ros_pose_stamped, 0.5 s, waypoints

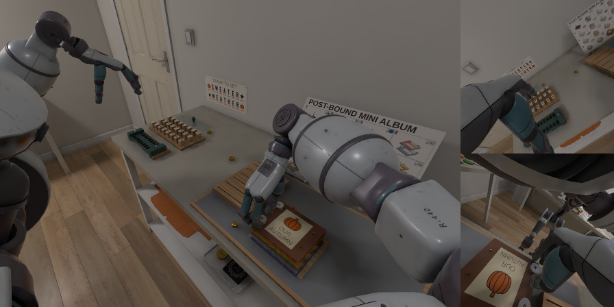R 603 -105 879, -2 2 -100, -100 0 2, 34, tips 21 31 154, 34 85 155, 9 86 154. L 490 528 1083, 0 0 -100, -100 0 0, 119, tips 21 14 152, 30 -130 154, 6 -130 154. Base. Camera 279 -374 1353, 53 65 -55, 76 -65 -3
right_pose: {position: {x: 0.6031, y: -0.1047, z: 0.8791}, orientation: {x: 0.709, y: -0.705, z: -0.015, w: 0.003}}
right_gripper: {position: 0.0338}
right_thumb: {thumb_x: 0.0210, thumb_y: 0.0311, thumb_z: 0.1536}
right_index: {index_x: 0.0341, index_y: 0.0850, index_z: 0.1549}
right_middle: {middle_x: 0.0088, middle_y: 0.0855, middle_z: 0.1539}
left_pose: {position: {x: 0.4904, y: 0.5277, z: 1.0828}, orientation: {x: 0.707, y: -0.707, z: 0.000, w: 0.000}}
left_gripper: {position: 0.1190}
left_thumb: {thumb_x: 0.0214, thumb_y: 0.0135, thumb_z: 0.1519}
left_index: {index_x: 0.0299, index_y: -0.1296, index_z: 0.1536}
left_middle: {middle_x: 0.0058, middle_y: -0.1301, middle_z: 0.1545}
base: {forward: 0.0000, left: 0.0000, turn_left: 0.000}

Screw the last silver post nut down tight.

right_pose: {position: {x: 0.6029, y: -0.1067, z: 0.8779}, orientation: {x: 0.713, y: -0.701, z: -0.010, w: 0.010}}
right_gripper: {position: 0.0297}
right_thumb: {thumb_x: 0.0210, thumb_y: 0.0351, thumb_z: 0.1536}
right_index: {index_x: 0.0341, index_y: 0.0809, index_z: 0.1549}
right_middle: {middle_x: 0.0088, middle_y: 0.0835, middle_z: 0.1549}
left_pose: {position: {x: 0.4903, y: 0.5267, z: 1.0832}, orientation: {x: 0.707, y: -0.707, z: 0.000, w: 0.000}}
base: {forward: 0.0000, left: -0.0001, turn_left: 0.000}
